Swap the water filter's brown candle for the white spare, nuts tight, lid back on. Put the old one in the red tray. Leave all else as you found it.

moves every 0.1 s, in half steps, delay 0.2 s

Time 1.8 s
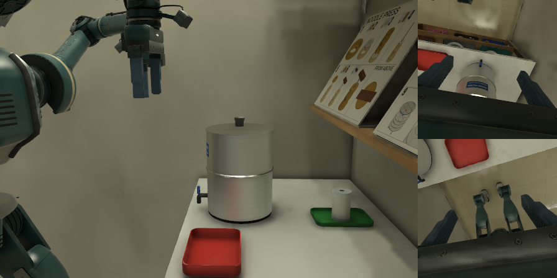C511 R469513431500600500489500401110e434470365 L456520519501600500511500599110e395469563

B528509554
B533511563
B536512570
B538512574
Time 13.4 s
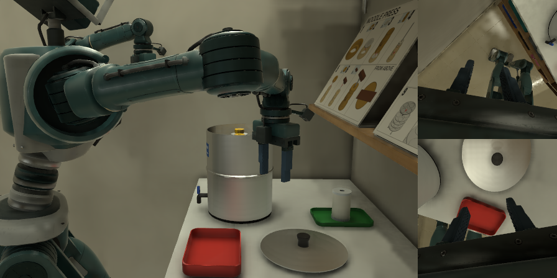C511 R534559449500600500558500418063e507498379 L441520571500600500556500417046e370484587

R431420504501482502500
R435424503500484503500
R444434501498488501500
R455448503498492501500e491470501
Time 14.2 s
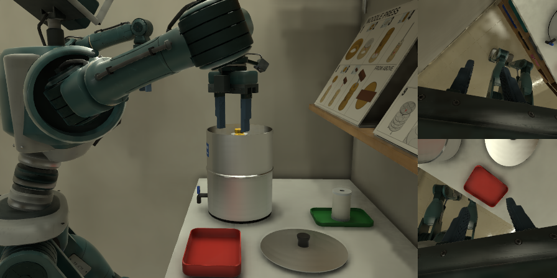C511 R513535450500600500571500430063e503489375 L441520571500600500556500417046e370484587

hold
hold
B498497504
B493490514
B488482526
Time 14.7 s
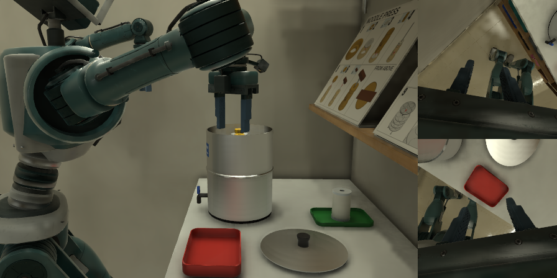C511 R513535450500600500571500430063e503489375 L441520571500600500556500417046e370484587

B485476534
B484476535
B487480528
B493489516
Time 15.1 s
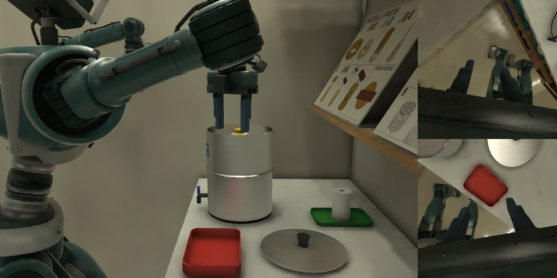C511 R512535449500600500577500436063e509489374 L431520564500600500563500422046e357484572

hold
hold
hold
hold
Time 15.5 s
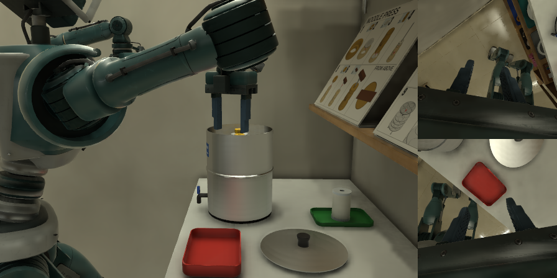C511 R512535448500600500579500439063e511489373 L426520560500600500566500425046e353484567

hold
hold
hold
hold
L498500501
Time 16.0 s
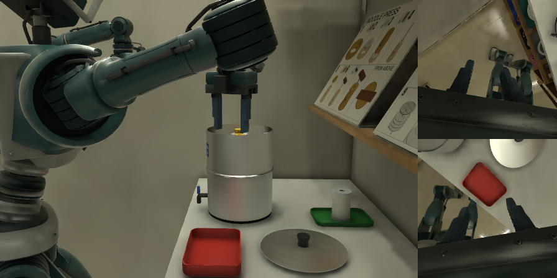C511 R512535449500600500579500439063e511489374 L426520561500600500566500425046e354484567

L497502502499496498500
L494502502499494498500
L492502503498494497500e488506497
L491504504496492498500e482508496
L488506504495490496500e480516497
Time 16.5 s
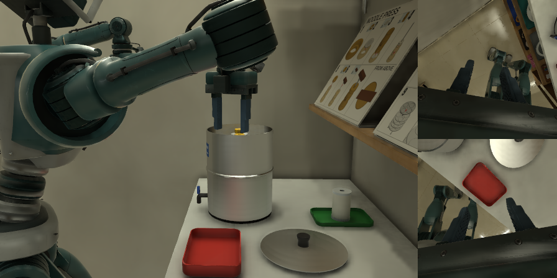C511 R512535449500600500579500439063e511489374 L425520561501600499568498427046e352486567

L488508504495488496500e482520499
L488508504494488495500e480526500
L488510501491486494500e479526498
L490512500491486494500e482528499
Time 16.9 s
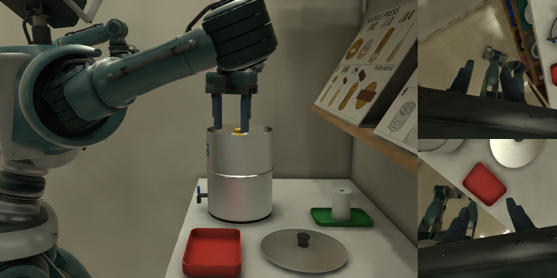C511 R512535449500600500579500439063e511489374 L423522562504600496573494432046e349488567

L492514496491488494500e483534500
L495516494490488493500e488536501
L499516491487488492500e492540503
L503516488487490492500e496542505
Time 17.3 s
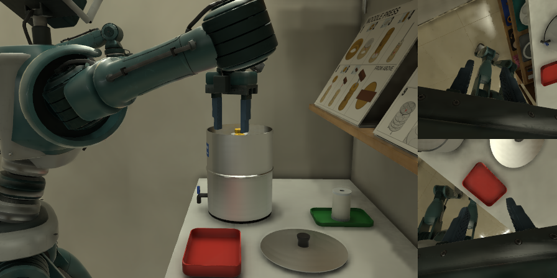C511 R512535449500600500579500439063e511489374 L421525561511599488580484442046e344497567

L508518484486492495500e504546509
L515518479486494495500e510542510
L518516474486498495500e511540509
Re498496501 L522512472488500494500e521540512
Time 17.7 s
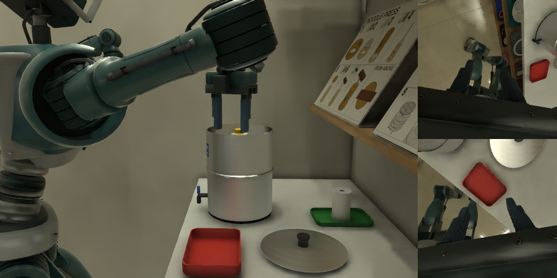C511 R512535449500600500579500439063e511489374 L423529558517596479582475449046e345507569

L526510468489502495500e529538519
L532508462489504495500e539534519
L532504459490506497500e543526518
L531502458493506500500e546522519
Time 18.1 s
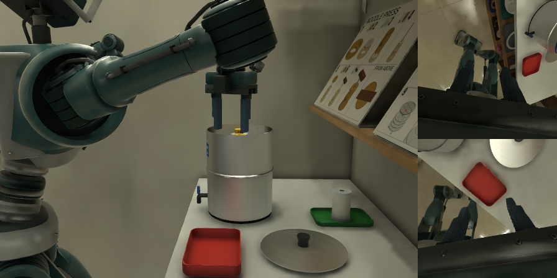C511 R512535449500600500579500439063e511488373 L428531551520594471581467450046e351515572

L530500456496508501500e552508517
L528498457498510501500e551500515
L527496458501510502500e552494514
L524496458505510504500e552486514
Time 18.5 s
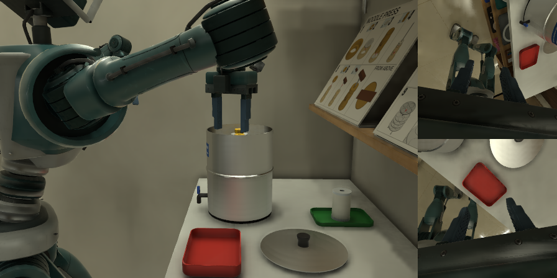C511 R512535449500600500579500439063e511488374 L435531542518593466578466447046e361517575

L520496460508510504500e553478511
L517494463509510506500e551474509
Re499496498 L515494467511508505500e549470506
L510496470514506505500e544468503
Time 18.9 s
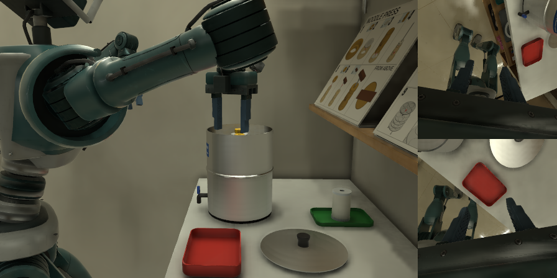C511 R512535449500600500579500439063e511488374 L439530533512595470574472439046e373513578

L508496474515506507500e541466502
L506496478515504507500e536458498
L504498482515504507500e529456496
L502498486515502504500e524460495
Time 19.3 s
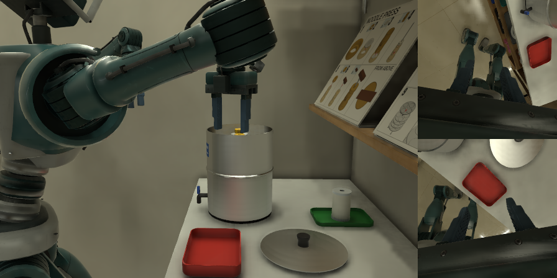C511 R512535449500600500579500439063e511488373 L442529528507597479573481434046e380508579

L500498490515502504500e521464495
L500498493514500505500e520466493
L499498496512500503500e514468492
L500498497512500503500
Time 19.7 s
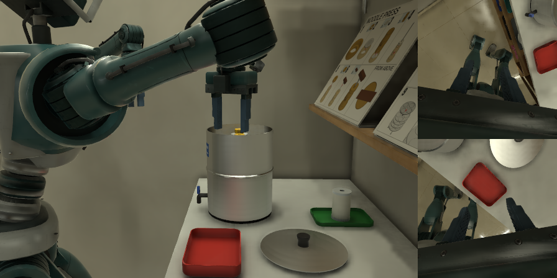C511 R512535449500600500579500439063e511488373 L442529525503599490572491431046e386499578

L499498498510500503500e511474492
L499500498507498502500
L499500498506498501500
L500500500
